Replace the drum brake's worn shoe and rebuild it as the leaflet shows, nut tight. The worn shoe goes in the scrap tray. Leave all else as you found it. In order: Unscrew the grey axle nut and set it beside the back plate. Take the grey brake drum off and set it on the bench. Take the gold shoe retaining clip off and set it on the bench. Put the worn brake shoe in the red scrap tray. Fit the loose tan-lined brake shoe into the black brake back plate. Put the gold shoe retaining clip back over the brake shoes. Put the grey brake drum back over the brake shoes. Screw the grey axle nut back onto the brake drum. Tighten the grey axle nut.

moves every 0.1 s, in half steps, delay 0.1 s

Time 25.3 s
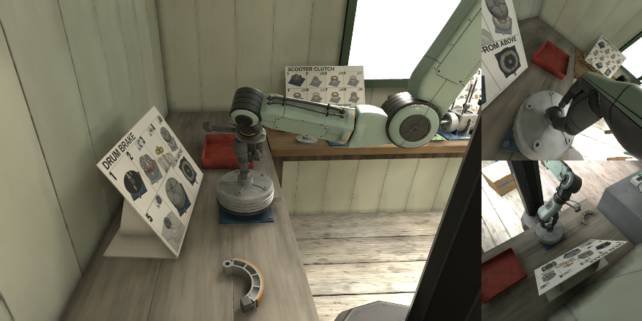C527 R506611450500600500511500599012t520534649i521577650m508553589r486548580e592557407

R500500500500438500500t501513496i502487496m500500497r500501497
R503500499500426500500t502522492i504478492m500499496r500500496
R502500501499428502500t502525492i504475491m500500496
R502500501499432502500i504475491m500500496r500500497
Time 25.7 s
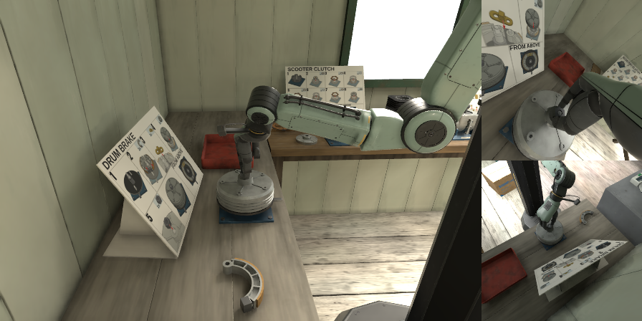C527 R506611450501600500467501594009t520536648i521576650m508552586r486548577e605561407

R502498501501436503500m500500496r500500497
R502498501501438503500m500500496r500500497
R502498501499442502500t501525492m500500496r500501497
R502498501500444500500m500500496r500501497
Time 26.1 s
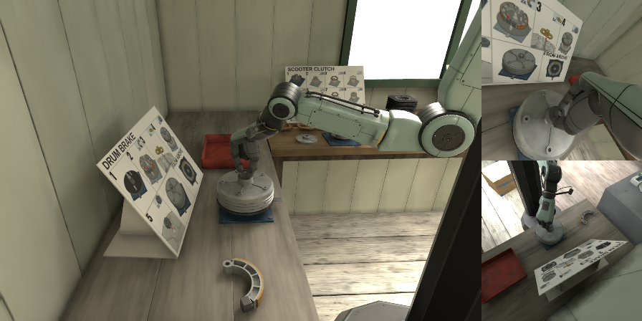C527 R506611450500600500431500572009t520536648i521576650m508553582r486548573e612562407

R502498501500444500500
R502498501499444502500m500501497r500501497
R502498501499444502500
R502498501499444502500
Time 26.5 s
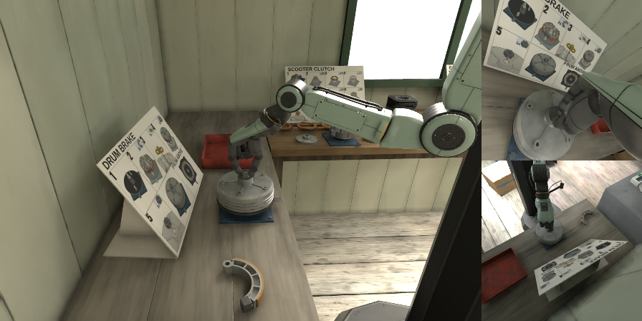C527 R506611450500600500405500532009t520536648i521576650m508553577r486550569e613563409

R502500501500442500500t502524492m500501499r500502498
R501500503498438499500
R501498503498436499500
R501498503498434499500
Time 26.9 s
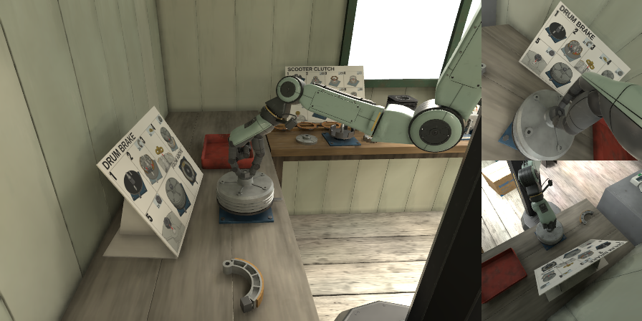C527 R506611450500600501401500487010t520536648i521576650m508554576r486552567e608561415

R501498503498428499500
R502500501498424499500
R501500503498420499500
R499498502498416499500
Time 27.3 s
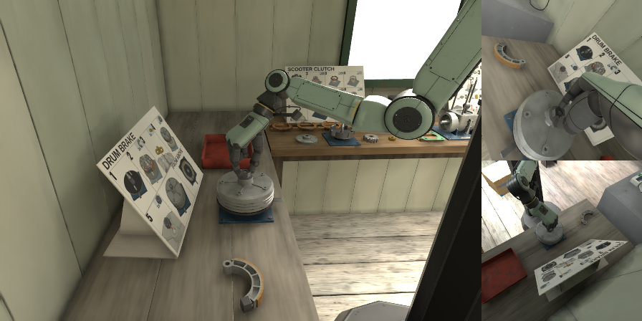C527 R506611450500600501422500437010t520536648i521576650m508555576r486552567e595556425

R499498502498414499500
R499500502499412497500
R499498502501410498500
R500498500500412500500
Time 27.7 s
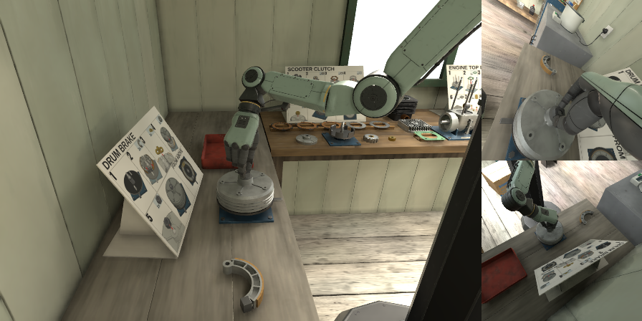C527 R506611450500600500477500403010t520536648i521576650m508555576r486552567e578545434

R499498502499414497500
R499498502499414497500
R500498500501414498500
R500498500501414498500
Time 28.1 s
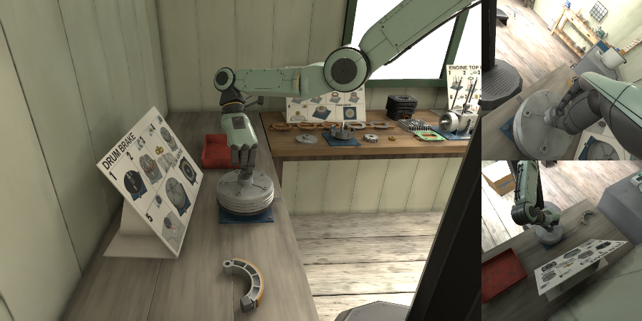C527 R506611450499600500541500409010t520536648i521576650m508555576r486552567e561531437

R500498500501410498500
R500498500501420498500
R500498500501456498500
R500498500503486499500
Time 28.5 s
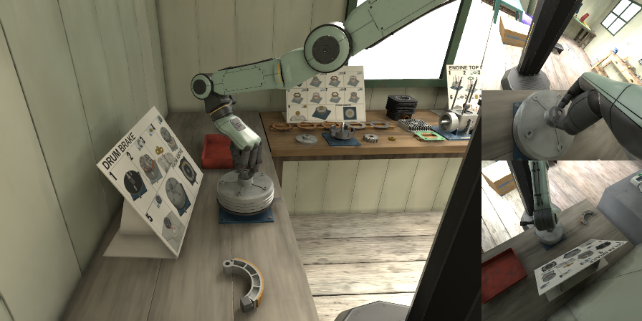C527 R506611450499600499583500444010t520536648i521576650m508555576r486552567e552523433

hold
hold
Rt501516496i503483495
Rt500504499i500496499
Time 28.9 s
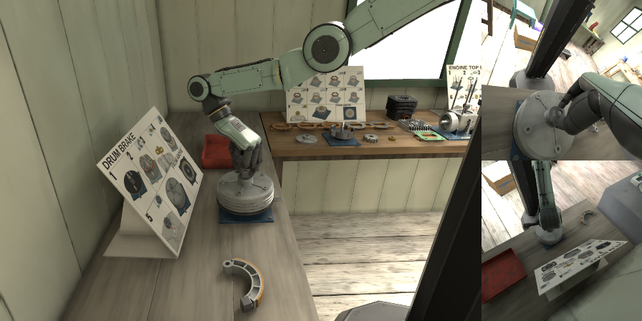C527 R506611450500600500586500449011t519536649i521576650m508555576r486552567e552523432

Rt500499500i500501500
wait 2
R500500500500506500500t500499500i500500499
R500500500500536500500t500497500i499503500
R500500500500570500500t500493500i499506500m500498504r500498504
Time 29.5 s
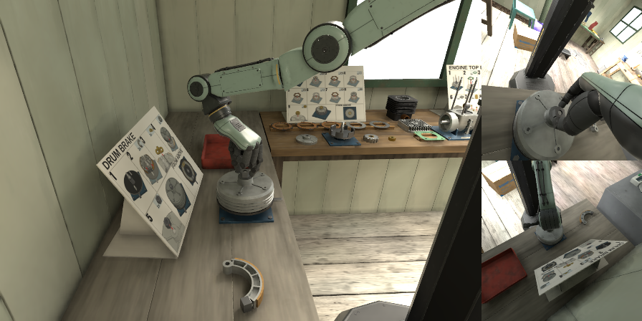C527 R506611450500600500583500445014t519534649i520579650m508555576r486552567e553524433

R500500500499586502500t500495500i499506500m500499504r500497508
R502500501499586502500i500503500m500500507r500497509
R503500499497586501500m499500507r500499507
R501502498497584501500i500499500m500500504r500500505
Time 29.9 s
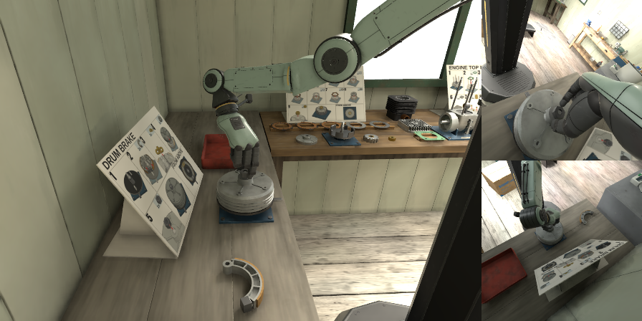C527 R506610450500600501535501406022t519528649i520585650m508553582r486549576e566535437

R501502498499584502500m500500503r500500503
R503502499499586502500m500500503
R503502499499588502500
R501500498499590502500m500500503
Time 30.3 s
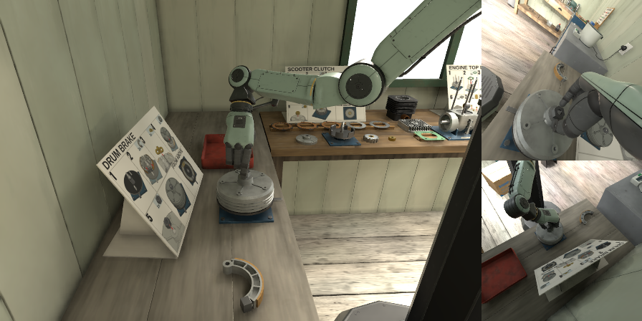C527 R506611450500600501480501402022t519528649i520584650m508553586r486549579e579545434

R501500498499590502500
R501500498499586502500m500500502
R501502498502580501500
R501502498502576501500
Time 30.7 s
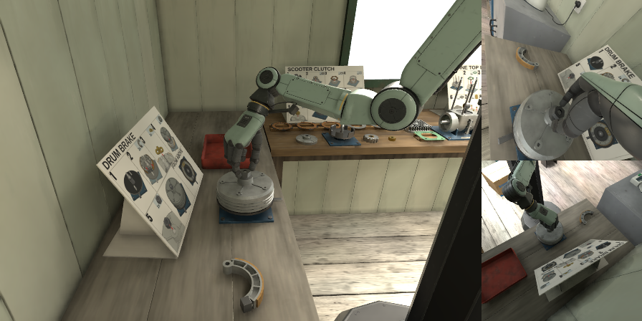C527 R506611450501600500419500442021t519528649i520584650m508553589r486549579e599558422

R501500498501572503500
R501500498501568503500
R499500497502566501500
R500500500502562501500
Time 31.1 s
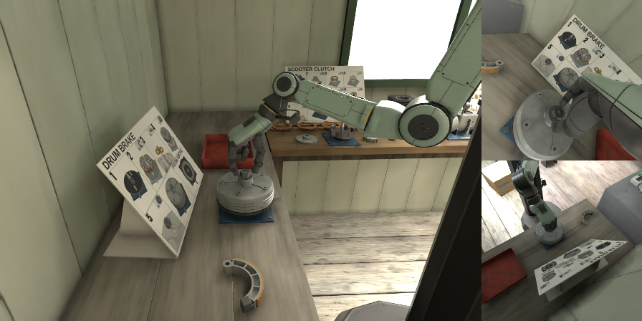C527 R506611450500600499400500492021t519528649i520584650m508553589r486549579e610562413

R500500500502558501500
R501500498502558501500
R499500497502556501500
R499500497502556501500
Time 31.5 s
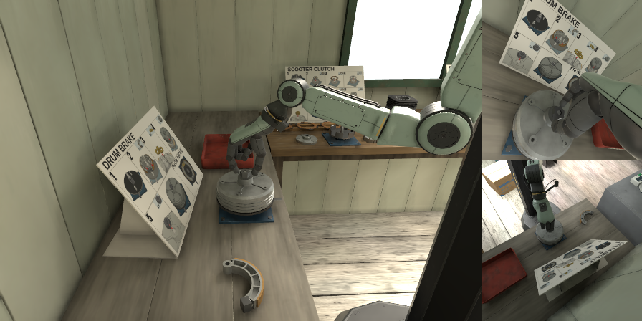C527 R506611450500600500405500531021t519528649i520584650m508553590r486549579e614563409

R500500500501556498500
R500500500501556498500
R498500499500556500500
R499500497500560500500
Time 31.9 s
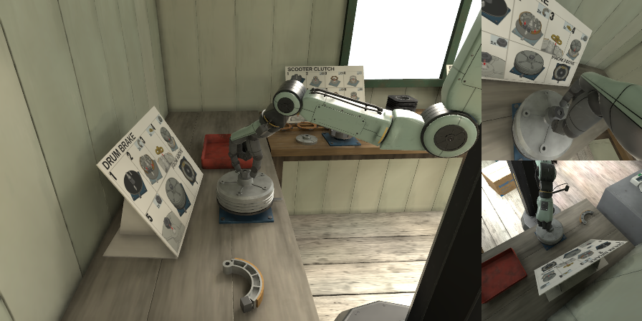C527 R506611450500600499430500572021t519528649i520584650m508553590r486549579e612562407

R501500498501564498500
R500500500501566498500
R498502499501570498500
R498500499501574498500
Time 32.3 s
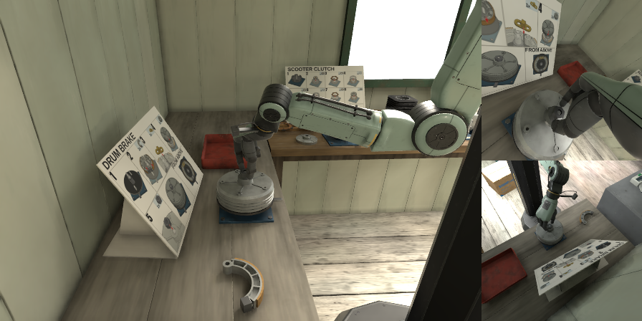C527 R506611450499600500473500596021t519528649i520584650m508553590r486549579e602560407

R500498500501560498500
R500500500499528497500
R501500498499506497500
hold
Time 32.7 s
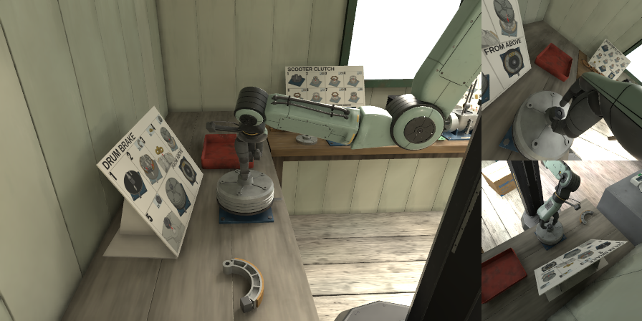C527 R506611450500600500507500600021t519528649i520584650m508553590r486549579e594558407

hold
Rt500504500i500496500
Rt500505500i500495500
Rt500505500i500495500
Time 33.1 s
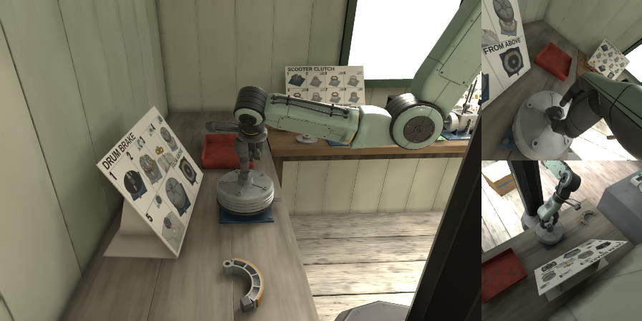C527 R506611450500600500506500600018t519530649i520582650m508553590r486549579e594558407

Rt500504500i500495500
R500500500t500504500i501495500
R500500500500494500500t500504500i501494500
R500500500500466500500t501505499i501494499m500500499
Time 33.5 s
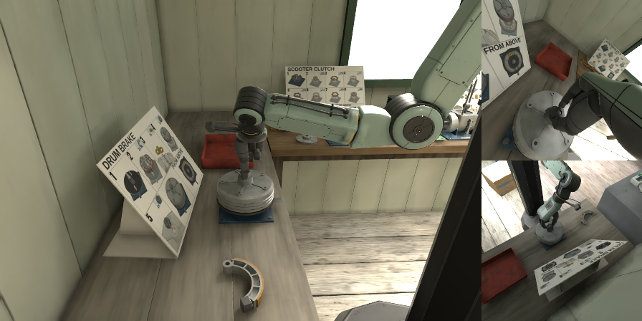C527 R506611450500600500506500600012t519534649i521578651m508553590r486549579e594558407

R500502500500438500500t501514496i502486495m500500497r500500497
R502500501500428500500t502523492i504477491m500499496
R502500501499430502500t502524492i504476491m500500496r500500496
R500500500499432502500t502525492i504475491m500500496r500500497
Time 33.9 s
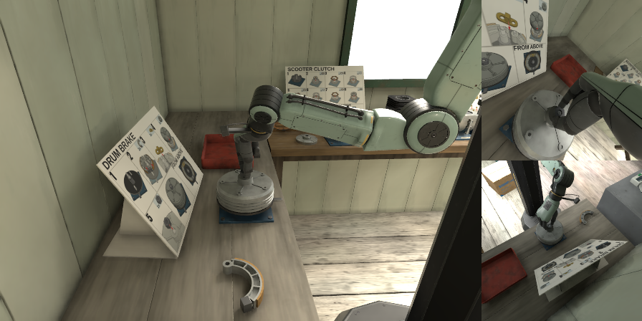C527 R506611450501600500463500593009t520536648i521576650m508552586r486549577e607561407

R500498500501434503500m500500496r500500497
R500498500501440503500m500500496r500500497
R502498501499444502500m500500496r500501497
R502498501499444502500
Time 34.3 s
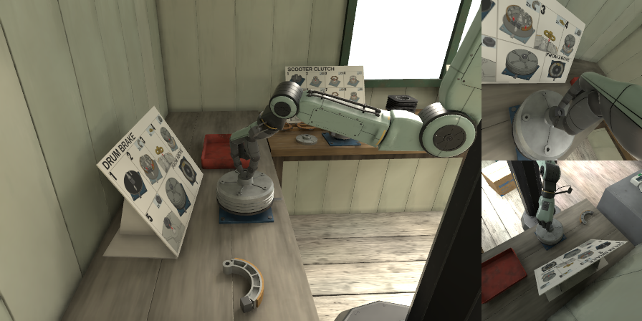C527 R506611450501600500424500565009t520536648i521576650m508553581r486549573e613563407

R500500500500444500500t502524492m500500496r500501497
R500498500500444500500
R502498501499442502500m500501497r500501497
R502500501499442502500
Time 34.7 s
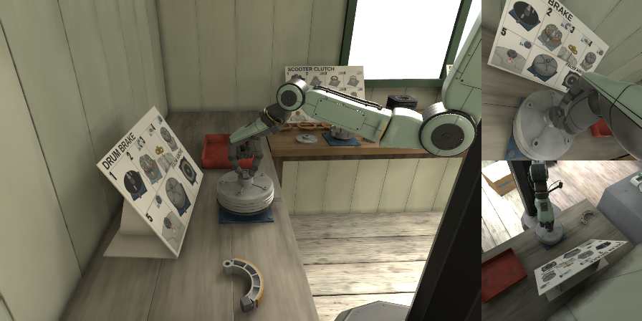C527 R506611450501600501404500528009t520536648i521576650m508553577r486550569e613562409

R500500500500440500500
R500498500498438499500
R502498501498438499500
R499500502498434499500
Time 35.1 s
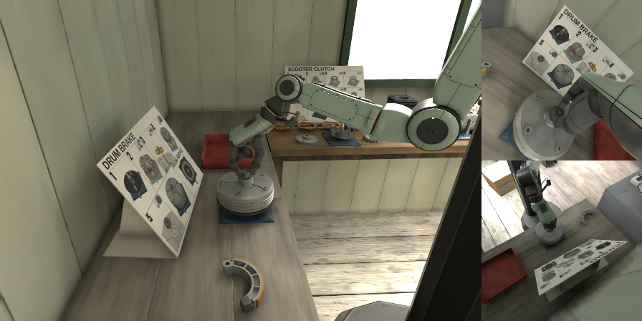C527 R506611450500600501402500482010t519536648i521576650m508554576r486551568e607561416

R500500500498428499500
R502498501498424499500
R502500501498418499500
R499500502498414499500
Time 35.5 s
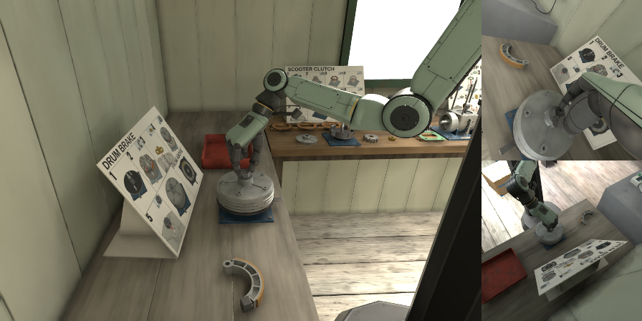C527 R506611450500600501426500433010t519537648i521576650m508554576r486551568e594555426

R500498500499412497500
R500498500499412497500
R500500500499412497500
R500498500501414498500
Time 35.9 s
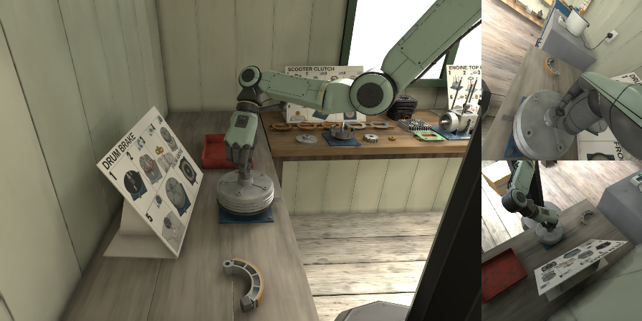C527 R506611450499600500484500401010t519536648i521576650m508554576r486551568e576543435

R500498500501416498500
R500498500501416498500
R500498500501416498500
R500498500501414498500
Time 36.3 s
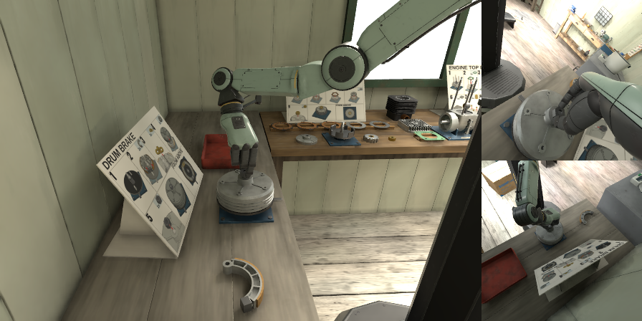C527 R506611450499600500546500411010t519536648i521576650m508554576r486551568e560530437

R500498500501412498500
R500498500503432499500
R500498500503468499500
hold
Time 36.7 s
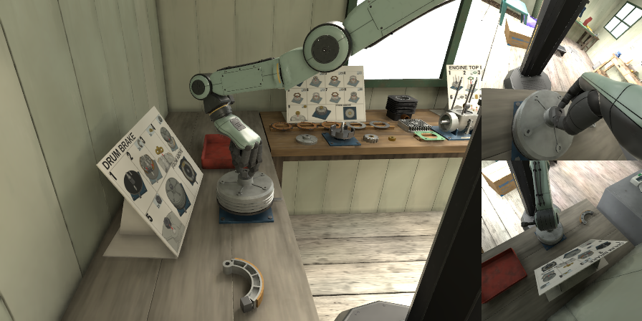C527 R506611450499600499586500448010t519536648i521576650m508554576r486551568e552524432

hold
hold
hold
Rt502512497i502487497
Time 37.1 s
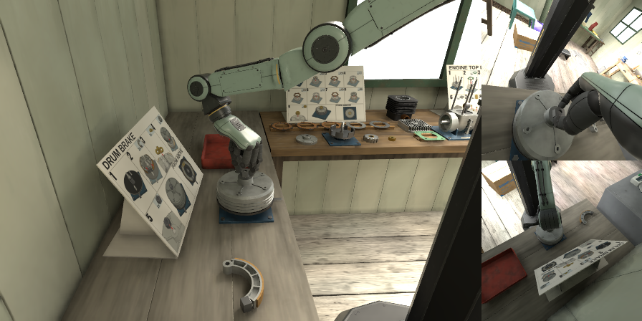C527 R506611450500600500586500449010t519536648i521576650m508554576r486551568e552523432

Rt500501500i500499500
Rt500499500i500501500
hold
Rt500499500i500500499
R500500500500506500500i500500499
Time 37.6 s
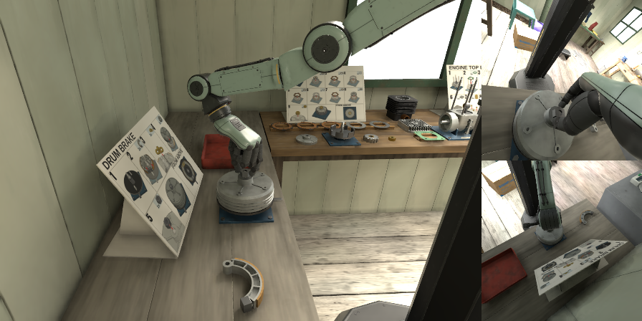C527 R506610450500600500586500449013t519534649i520579650m508554576r486551568e552523432

R500500500500536500500t500495500i499504500m500500501r500500501
R500500500500570500500t500493500i499507500m500499506r500498506
R502500501500584500500t500495500i499505500m500498509r500499506
R502502501500586500500i500502500m500498509r500499507
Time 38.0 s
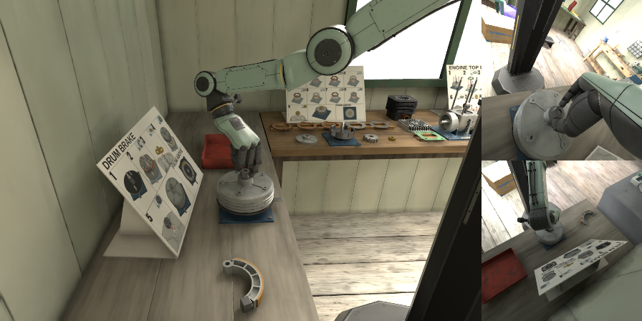C527 R506610450500600501557500418021t519528649i520584650m508552581r486549573e558528436

R501502498499586502500t501500500m500500503r500499506
R501500498499584502500i500499500m499500503r500499505
R503500499499584502500m499500503
R501502498499586502500m500500503
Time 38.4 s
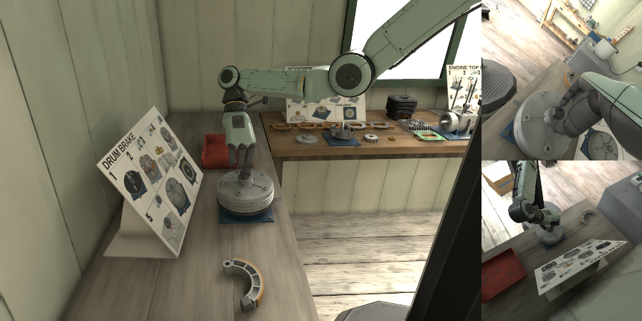C527 R506610450501600501496501400021t520528649i520584650m508551587r486548579e574542436

R501502498499588502500m500501502
R501500498499590502500m500501502
R501500498499588502500
R501502498501586503500
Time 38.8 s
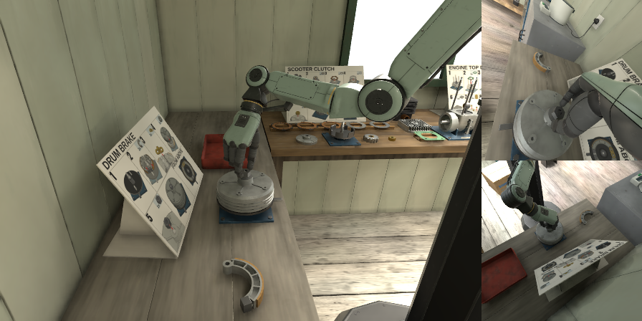C527 R506610450501600500435501424021t520528649i520584650m508552589r486548579e592554427

R501502498501584503500
R501500498501580503500
R501500498501574503500
R501500498502568501500
